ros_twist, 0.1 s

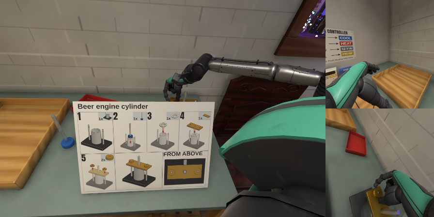R 473 -467 142, -2 -1 -100, 100 -1 -2, 8, tips -2 31 125, 31 63 125, 7 45 71, -10 42 63, -22 41 57. L 485 249 204, 61 -41 -67, -78 -48 -41, 96, tips 15 12 123, 21 -106 124, 4 -106 125, -13 -107 122, -28 -104 102. Base. Head -41 37. Camera 107 -58 555, 54 -53 -66, -65 -75 6

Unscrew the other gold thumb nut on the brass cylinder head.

right_twist: {linear: {x: 0.000, y: 0.000, z: 0.000}, angular: {x: 0.00, y: 0.00, z: 0.00}}
right_gripper: {position: 0.019}
right_thumb: {thumb_x: 0.059, thumb_y: -0.009, thumb_z: 0.002}
right_index: {index_x: -0.046, index_y: 0.008, index_z: 0.001}
right_middle: {middle_x: 0.000, middle_y: 0.000, middle_z: 0.000}
right_ring: {ring_x: 0.000, ring_y: 0.000, ring_z: 0.000}
right_little: {little_x: 0.000, little_y: 0.000, little_z: 0.000}
left_twist: {linear: {x: 0.000, y: 0.000, z: 0.000}, angular: {x: 0.00, y: 0.00, z: 0.00}}
left_gripper: {position: 0.096}
left_thumb: {thumb_x: 0.000, thumb_y: 0.000, thumb_z: 0.000}
left_index: {index_x: 0.000, index_y: 0.000, index_z: 0.000}
left_middle: {middle_x: 0.000, middle_y: 0.000, middle_z: 0.000}
left_ring: {ring_x: 0.000, ring_y: 0.000, ring_z: 0.000}
left_little: {little_x: 0.000, little_y: 0.000, little_z: 0.000}
cmd_vel: {linear: {x: 0.000, y: 0.000}, angular: {z: 0.00}}
head: {pan: 0.00, tilt: 0.00}
